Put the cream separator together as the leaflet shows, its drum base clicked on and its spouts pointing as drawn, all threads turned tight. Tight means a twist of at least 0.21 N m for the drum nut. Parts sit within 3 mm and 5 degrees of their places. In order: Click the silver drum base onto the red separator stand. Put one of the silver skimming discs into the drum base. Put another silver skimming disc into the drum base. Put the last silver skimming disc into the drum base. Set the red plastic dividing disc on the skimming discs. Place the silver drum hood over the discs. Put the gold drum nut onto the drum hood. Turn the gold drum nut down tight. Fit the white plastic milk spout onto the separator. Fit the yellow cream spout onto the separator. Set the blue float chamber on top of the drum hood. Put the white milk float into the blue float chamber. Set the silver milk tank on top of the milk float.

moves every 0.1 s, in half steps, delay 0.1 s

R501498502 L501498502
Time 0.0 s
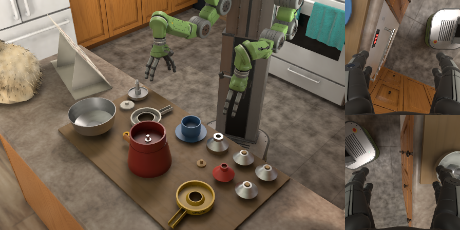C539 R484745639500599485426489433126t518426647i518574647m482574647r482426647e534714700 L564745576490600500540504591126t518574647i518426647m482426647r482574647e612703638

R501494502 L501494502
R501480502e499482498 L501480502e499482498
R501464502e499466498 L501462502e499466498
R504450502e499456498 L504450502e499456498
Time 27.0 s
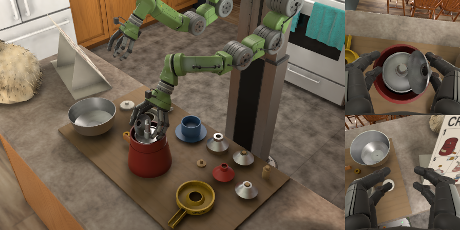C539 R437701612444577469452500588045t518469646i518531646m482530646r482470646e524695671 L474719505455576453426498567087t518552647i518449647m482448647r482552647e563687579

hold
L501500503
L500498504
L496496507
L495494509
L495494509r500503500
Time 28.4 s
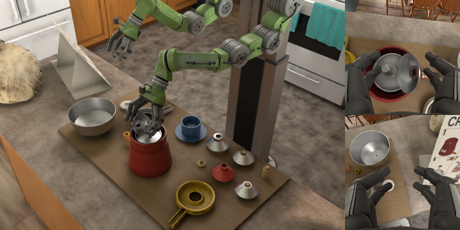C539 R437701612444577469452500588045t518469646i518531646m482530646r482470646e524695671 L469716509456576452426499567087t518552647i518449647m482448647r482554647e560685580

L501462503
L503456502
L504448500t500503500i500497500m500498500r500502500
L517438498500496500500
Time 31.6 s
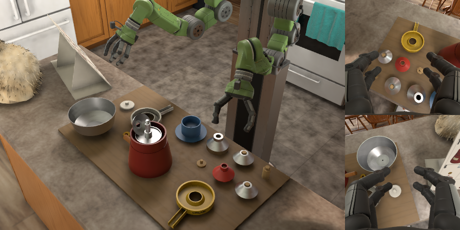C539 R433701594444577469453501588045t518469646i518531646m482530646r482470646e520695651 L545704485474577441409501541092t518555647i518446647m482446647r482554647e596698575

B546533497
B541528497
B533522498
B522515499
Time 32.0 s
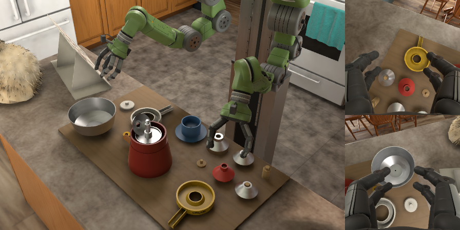C539 R429702572443577470453500588045t518469646i518531646m482530646r482470646e517695634 L540705462474577442409500542092t518555647i518446647m482446647r482554647e592698557

B509507500
hold
hold
hold
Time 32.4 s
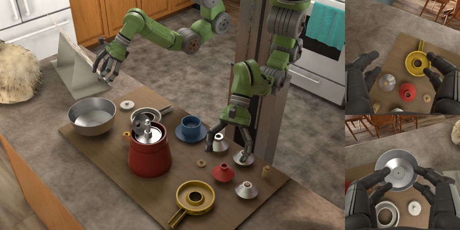C539 R428701570443577470453500588045t518469646i518531646m482530646r482470646e516695627 L539704460474577442409500542092t518555647i518446647m482446647r482554647e591698551

hold
hold
hold
hold
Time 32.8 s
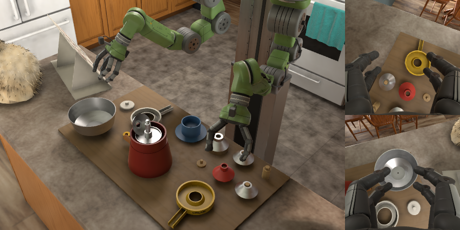C539 R427702569443577470453500588045t518469646i518531646m482530646r482470646e515695627 L539704459474577442409501542092t518555647i518446647m482446647r482554647e590698551

hold
hold
R510494490494506490500t500498500i500502500m500503500r500497500
R520490470489514475500t500492500i500508500m500508500r500492500e468490471 Le498498499
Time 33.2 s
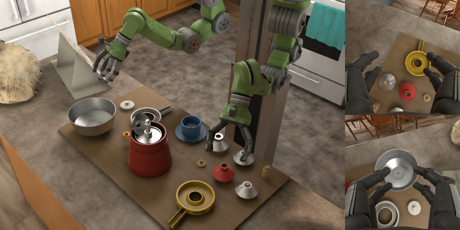C539 R429701569445578469455503589046t518469646i518531646m482531646r482469646e515694626 L539704460474577441409501542092t518555647i518446647m482446647r482554647e591698551

R528488451484522463500t500487500i500513500m500513500r500487500e458482460
R535488439480528454500t500483500i500517500m500517500r500483500e455470454
R543486428479536444500t500482500i500519500m500519500r500481500e454452451 Le500500500
R551488423481542436500
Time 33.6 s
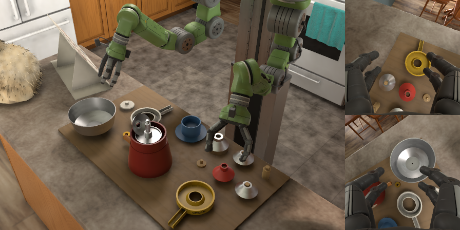C539 R436699555467589468481527594080t518451646i518547647m482547647r482453647e505688616 L539704459474577442409501542092t518555647i518446647m482446647r482554647e591698551

R554490420484546431500
R555496419488548431500
R554504418493546432500
R553514419497546432500
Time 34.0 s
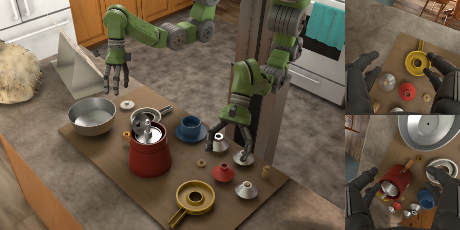C539 R448698539498594466525533591094t518445646i518555647m482555647r482445647e498680607 L539704460474577441409501542092t518555647i518446647m482446647r482554647e591698551

R550526427504544433500
R546538439507540439500
R539544455506532453500
R529544473504520468500
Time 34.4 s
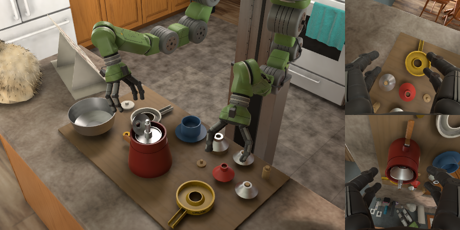C539 R459705523531588465563508577094t518445646i518555647m482555647r482445647e490678597 L539704459474577441409501542092t518555647i518446647m482446647r482554647e591698551

R520536486502510485500
R513524494
R507512499
R502504501
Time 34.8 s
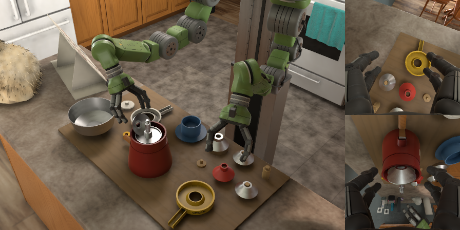C539 R463711520538585465569500573094t518445646i518555647m482555647r482445647e490683595 L539704460474577441409501542092t518555647i518446647m482446647r482554647e591698551

hold
hold
hold
hold
hold
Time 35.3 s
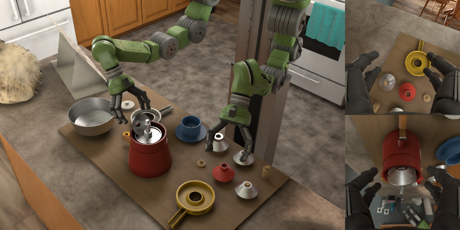C539 R463712520538585464569500573094t518445646i518555647m482555647r482445647e490684595 L539704459474577442409501542092t518555647i518446647m482446647r482554647e591698551

R502498505
hold
hold
hold
R504506498499500497500
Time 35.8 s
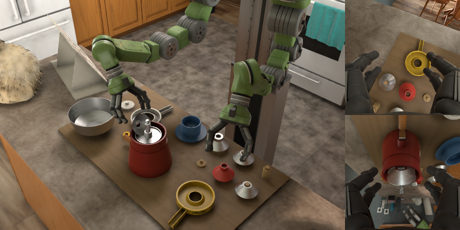C539 R463712520538585464569500573094t518445646i518555647m482555647r482445647e490684595 L539704460474577441409501542092t518555647i518446647m482446647r482554647e591698551

R507516492
R511524488
R514530487501500498500
R516526488
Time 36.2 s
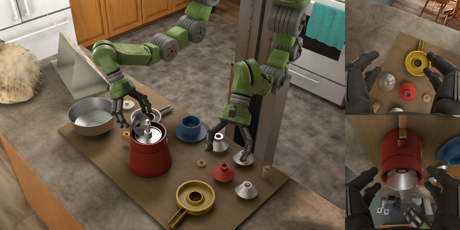C539 R465717517539585465568499573094t518445646i518555647m482555647r482445647e491686594 L539704460474577441409501542092t518555647i518446647m482446647r482554647e591698551

R511520493
R508514498
R504506500 L501498503
R502502501
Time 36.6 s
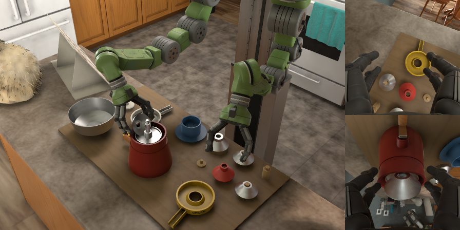C539 R466720516540585465568498573094t518445646i518555647m482555647r482445647e492688593 L539704459474577442409501542092t518555647i518446647m482446647r482554647e591698551

hold
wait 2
R503498502t500508500i500494500m500494500r500506500
Rt500514500i500489500m500489500r500511500
R502498504i500488500m500488500r500512500
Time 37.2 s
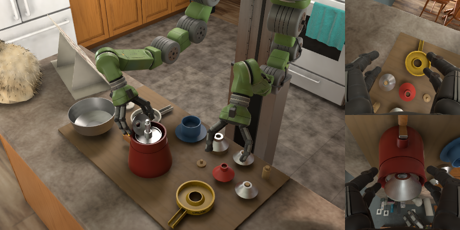C539 R467721516540585465568499573088t518448646i518553646m482553647r482447647e492688593 L539704459474577441409501542092t518555647i518446647m482446647r482554647e591698551

R502498504i500488500m500488500r500512500
Ri500495500m500499500r500501500
Rt500502500i500495500m500501500r500499500
Rt500493500i500498500m500498500r500503500
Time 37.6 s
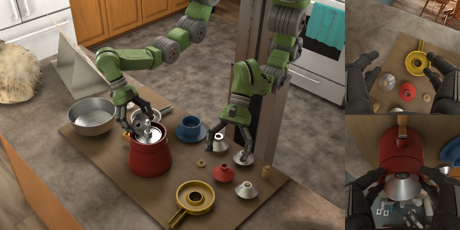C539 R467721516540585465568499573067t518458646i518541647m482546647r482453647e492688594 L539704459474577441409501542092t518555647i518446647m482446647r482554647e591698551

Rt500496501i500493500m500491500r500509500
hold
Rt500504500i500492499m500488499r500511499
hold
